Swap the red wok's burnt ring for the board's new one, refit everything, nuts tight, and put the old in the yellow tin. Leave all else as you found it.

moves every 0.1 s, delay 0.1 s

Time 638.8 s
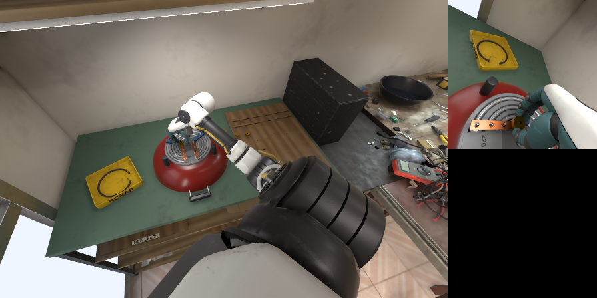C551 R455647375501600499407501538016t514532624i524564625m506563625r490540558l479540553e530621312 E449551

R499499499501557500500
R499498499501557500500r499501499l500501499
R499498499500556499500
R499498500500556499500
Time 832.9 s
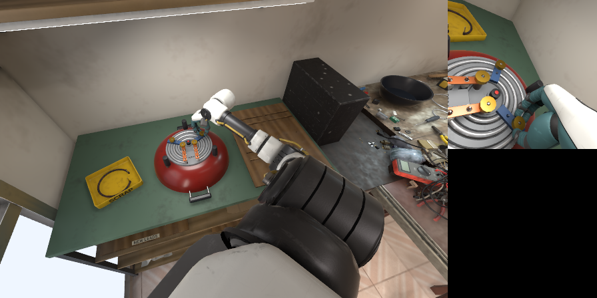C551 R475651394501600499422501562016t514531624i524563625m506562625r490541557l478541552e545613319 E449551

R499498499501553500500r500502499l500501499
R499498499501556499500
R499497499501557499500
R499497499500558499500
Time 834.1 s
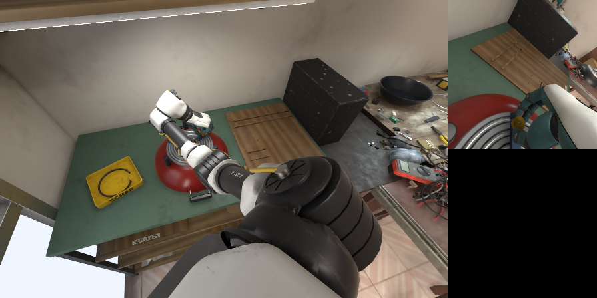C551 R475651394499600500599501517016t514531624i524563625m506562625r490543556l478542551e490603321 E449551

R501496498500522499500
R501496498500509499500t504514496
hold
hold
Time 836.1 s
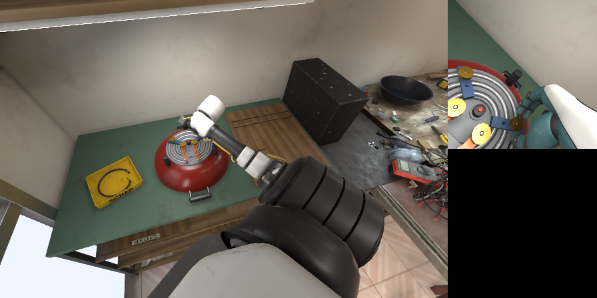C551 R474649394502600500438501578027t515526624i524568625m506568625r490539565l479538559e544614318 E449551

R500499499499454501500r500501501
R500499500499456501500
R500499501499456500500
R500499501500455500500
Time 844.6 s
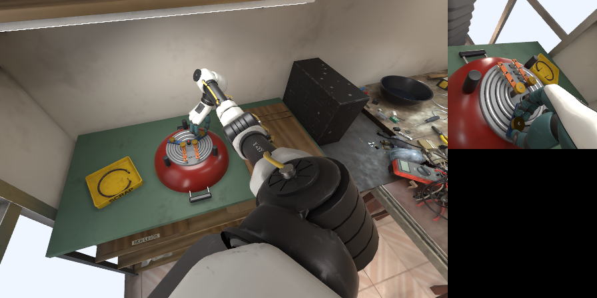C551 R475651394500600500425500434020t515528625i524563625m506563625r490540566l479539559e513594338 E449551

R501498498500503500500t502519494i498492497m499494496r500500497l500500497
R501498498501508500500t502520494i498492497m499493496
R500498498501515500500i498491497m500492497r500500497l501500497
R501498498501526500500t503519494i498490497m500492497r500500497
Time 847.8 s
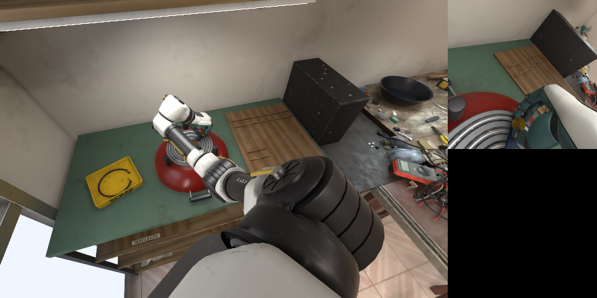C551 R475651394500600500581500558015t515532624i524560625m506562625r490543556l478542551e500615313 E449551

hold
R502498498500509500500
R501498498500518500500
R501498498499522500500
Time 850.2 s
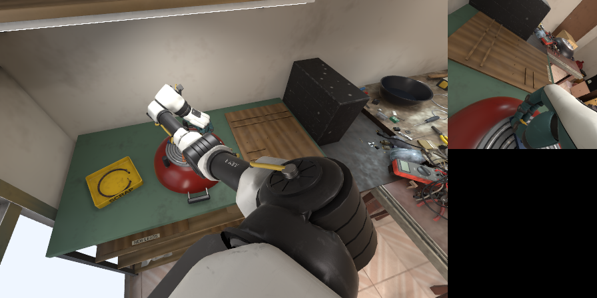C551 R475650394500600500600500499011t522538622i524562625m506565625r490541560l479540555e487600323 E449551

R499500497t492483501i500505500m500504500r500499505l500500502
Rt498496500r500500502l500500502
R500496499t501502500r500500501
R501490499501497501500
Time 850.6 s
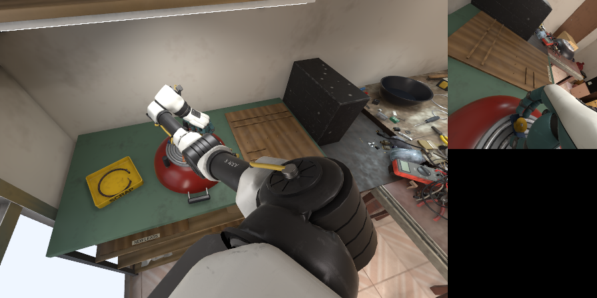C551 R475651394500600499600500501036t513520624i524570625m506571625r490540566l478540559e487600323 E449551

R501483499501494501500
R501482498500488500500
R500483498500483499500
R500487498500481499500
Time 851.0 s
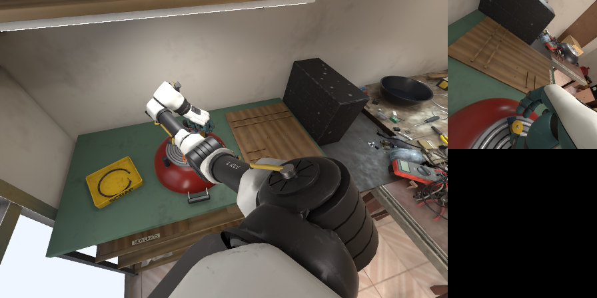C551 R475646394499600500599501512033t515523624i524570625m506571625r490540566l478540559e491604321 E449551

R499488498500480500500
R497489498500480500500
R495489497500480500500
R491492495500480500500
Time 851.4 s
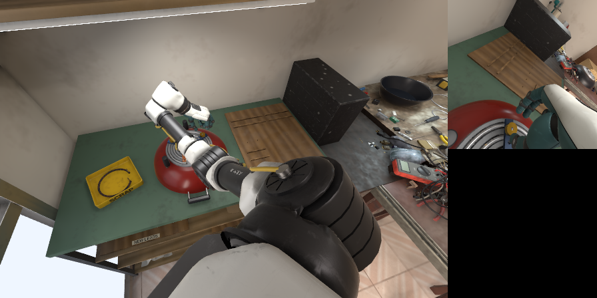C551 R474641394500600499592500539033t515523624i524570625m506571625r490540566l478540559e494610317 E449551

R486494494500481500500
R481496492500481500500
R477497491500480500500
R476498491500480500500
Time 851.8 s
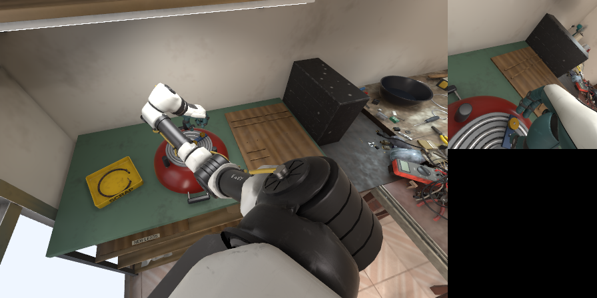C551 R468640392500600499578500563033t515523624i524570625m506571625r490540566l478540559e494613313 E449551

R475498491501480501500
R475499491501481501500
R475499491500481500500
R476498491500481500500
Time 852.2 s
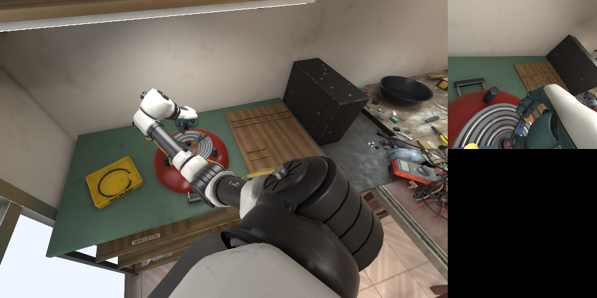C551 R458640389500600499557500582033t515523624i524570625m506571625r490540566l478540559e491616308 E449551

R475498490500480500500
R475498490500480500500
R476499491500481501500
R480501492500483501500
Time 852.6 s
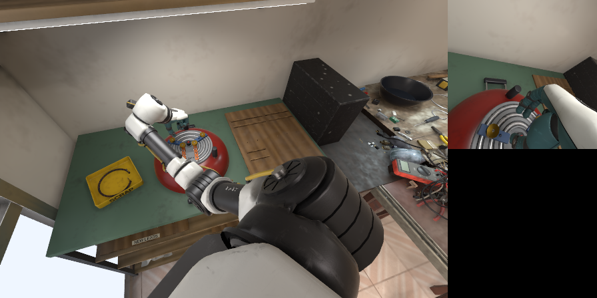C551 R449640386501600499536501593033t515523624i524570625m506571625r490540566l478540559e489616304 E449551

R485505494500487500500
R492510496501493500500
R497513498
R500510498
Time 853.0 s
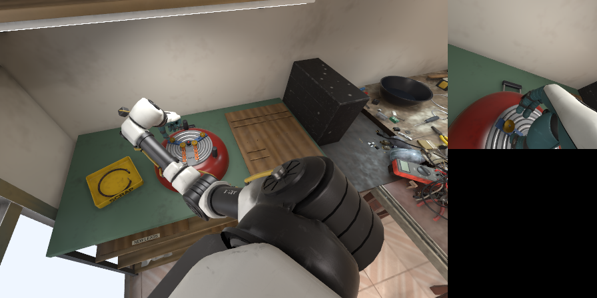C551 R443643384501600499517500598033t515523624i524570625m506571625r490540566l478540559e489618301 E449551

hold
R501499499500500500500
hold
hold
hold
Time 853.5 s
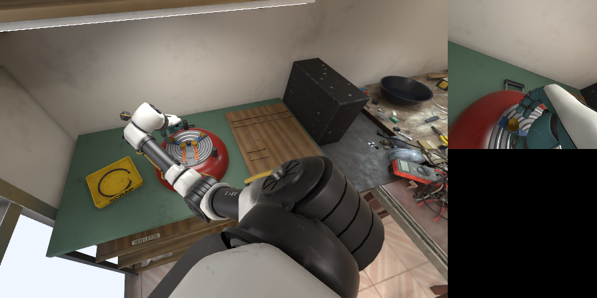C551 R443645384501600499517500598033t515523624i524570625m506571625r490540566l478540559e489618301 E449551

R501503499500494501500
R501509500501490501500
R501513500501491501500
R500511499
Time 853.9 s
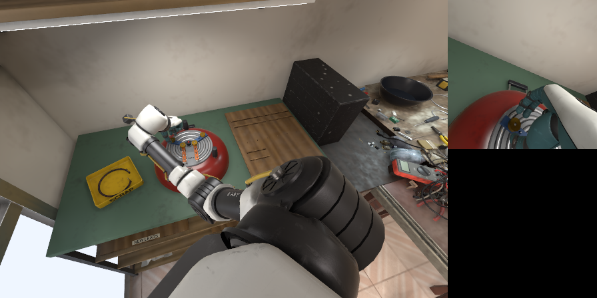C551 R443649384500600500508500600033t515523624i524570625m506571625r490540566l478540559e492620300 E449551

R500507498
hold
hold
hold
R500498499t500506500i500495500m500494500
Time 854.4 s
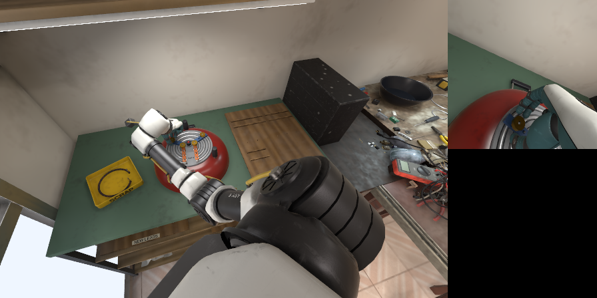C551 R443651384499600500507500600033t515523624i524570625m506571625r490540566l478540559e493621300 E449551

R500498499500501500500t500503500i500498500m500499500
Rt501511497i499495499m500495498r500500498l501500499
R500498499500501500500t500505500i500495500m500495500r500499500l501499501
R500498499500502500500i500496501m500496501r500500501
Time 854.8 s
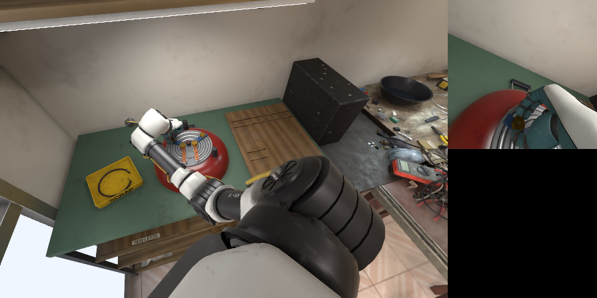C551 R443651384499600500508500600020t515530624i524565625m506565624r490540565l479539559e493620300 E449551

R500498499500503500500t500496501i500497501m500497501r500500501
R500498499500507500500t500502499i500499499m500499499
R500499498500513500500t501514496i499494498m499494498r500500498l500501498
R500499498500520499500t502523492i498490496m499490495r500500497l500500497
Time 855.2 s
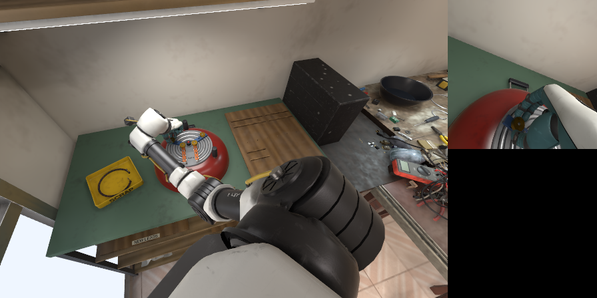C551 R443651384499600500518500598018t515530624i524563625m506564625r490540566l479539559e490619300 E449551

R500498498500524499500t503526491i498488496m499488495r500500497
R500498499500522500500t504524492i498488496m500488495r500500497l501500497
R501497499500517500500t505523492i498487496m500488495r500500497
R502497499500510500500t507523491m500487495r500500497l501501498
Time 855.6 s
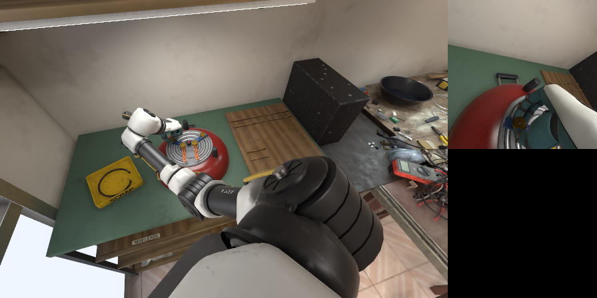C551 R443651384500600500546500589014t511533624i524561625m506563625r490540562l479539556e485615302 E449551

Rt508523491r500500497l500500498
hold
Rt509524491r500501497l500500498
hold
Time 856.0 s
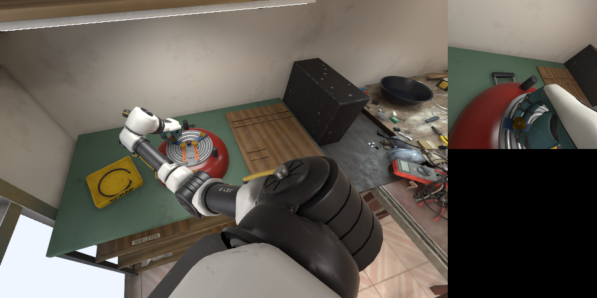C551 R443651384500600500549500587014t511533624i525561625m506563625r491540559l479539553e484614302 E449551

R501498498500505500500
R501498498500513500500t510524491m499487494r499501499l500501499
R501498499500520500500
R501498499500522499500
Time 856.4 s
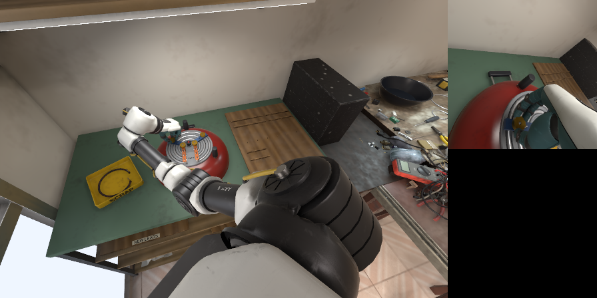C551 R442651384499600500561500579014t511533624i525560625m505563625r490541557l479540552e481611304 E449551

R502498498500518499500t512524490r500501499l500501499
R502498498500510500500
R502498498500504500500
Rt514524490i496488495r500501499
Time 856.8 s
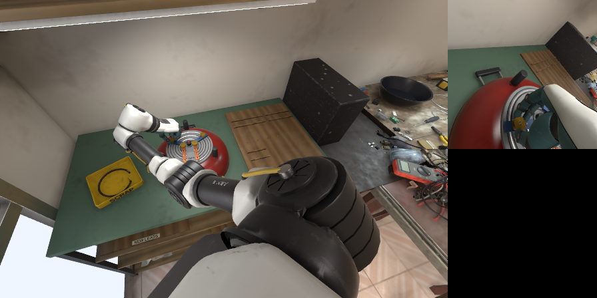C551 R443651384500600500573500569014t510532623i525561625m505563625r490542556l478541551e478607306 E449551

hold
R500498499t510519494i497489496m500492497r500501500
Rt502507498i500496499m500498499r500500501
Rt498499500i501500500m500502501r500499500
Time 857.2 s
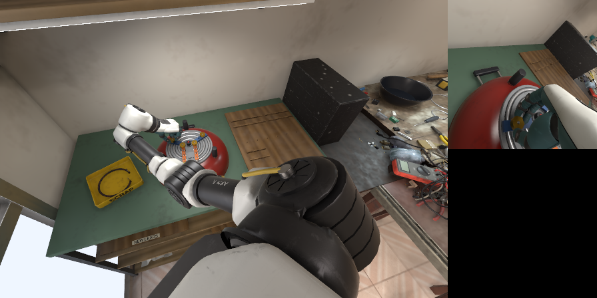C551 R443651384500600500573500568015t513531624i524562625m505561624r490543556l478541551e477607306 E449551

R499498500500499500500t499497500i501502500m500504500
Rt500496500i500505500m500506500
Rt503493500i499508500m500509500r500499504l500499504
R501498498i499506500m501505501l500499503
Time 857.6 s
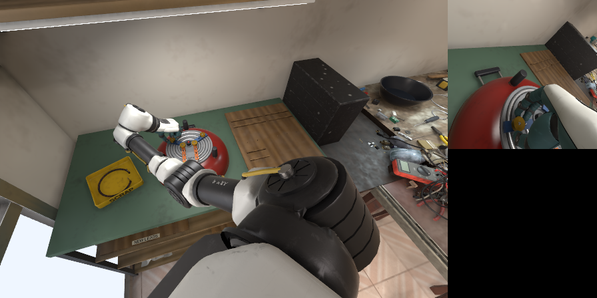C551 R443651384500600500573500569026t512526624i525568625m505568625r490541557l478541552e478607306 E449551

Rt503497501r500499507l501498505
Rl500500503
R500493498t501490500i500510500m500510500r500500504l500500503
R501485498500499500500r500500502l500500502
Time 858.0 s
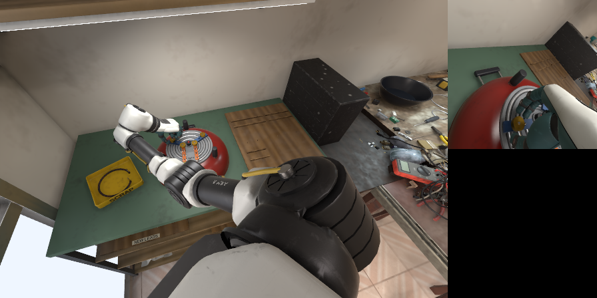C551 R443650384500600500573500569037t515521624i524573625m506573625r490540564l478540557e478607306 E449551

R504478495500495501500t500492500r500500502
R511474490500489500500l501500501
R516476486500484500500l501500501
R519478484500482500500
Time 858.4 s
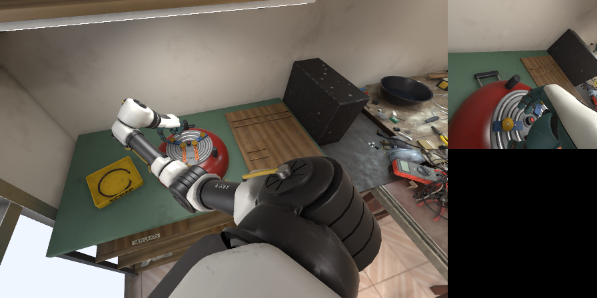C551 R447642381500600500563500578052t515513624i524580625m506580625r490540566l479540558e483613303 E449551

R519481484500481500500l500499501
R519481484500481500500
R517483485500482499500
R514485487500484499500
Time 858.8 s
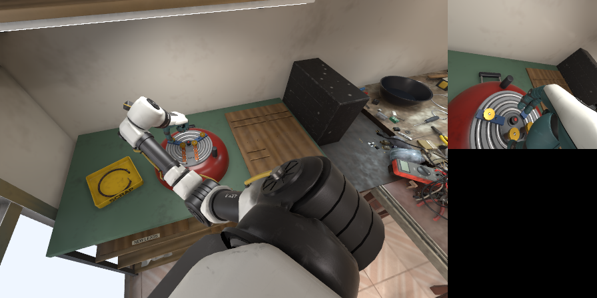C551 R454635376500600500540500592052t515513624i524580625m506580625r490540566l479539559e491621298 E449551

R509489490500489500500
R504494495
R501497498500499500500
hold
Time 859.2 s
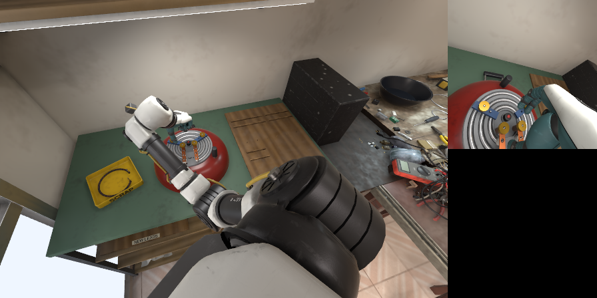C551 R456632374500600500531500595052t515513624i524580625m506580625r490540566l479539559e494623297 E449551

hold
hold
hold
hold
